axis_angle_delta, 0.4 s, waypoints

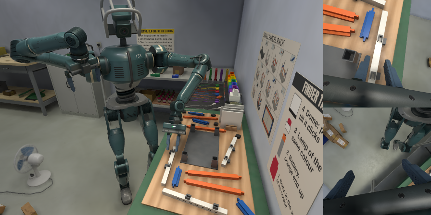R 327 -248 389, -33 0 -94, -35 93 12, 110. L 539 75 68, 45 -35 -82, -62 -78 0, 33. Base. Camera 1172 -236 645, -83 34 -45, 39 92 -3

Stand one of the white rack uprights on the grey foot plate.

right position: 0.0 0.0 0.0
left position: 2.0 -1.4 -1.2
base: 0.0 0.0 0.0
